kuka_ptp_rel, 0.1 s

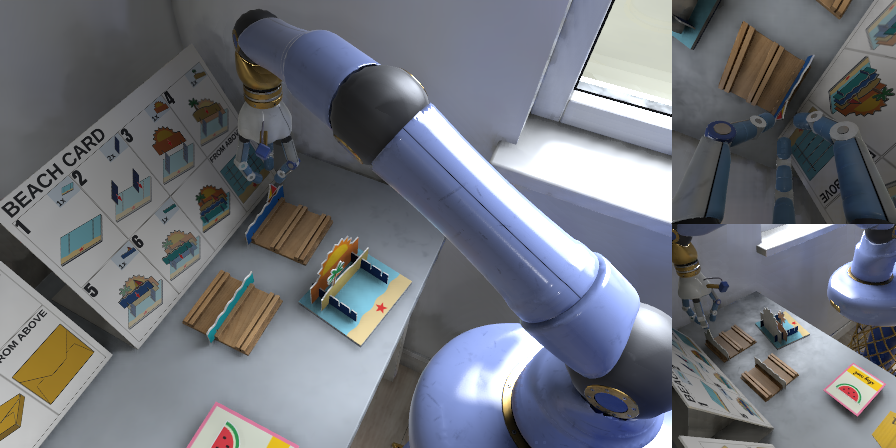R joints -11 59 -33 60 35 73 -39, 651 -22 109, -5 11 -99, 95 31 -1, 26, tips 0 -21 147, 18 10 147, -18 11 146. Torso joints 541. Camera 112 352 796, 43 -43 -79, -71 -70 0

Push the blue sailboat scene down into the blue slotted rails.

PTP_REL {A1 -0.05, A2 -0.05, A3 -0.01, A4 0.08, A5 -0.01, A6 -0.04, A7 0.01}
GRIP(25.7)
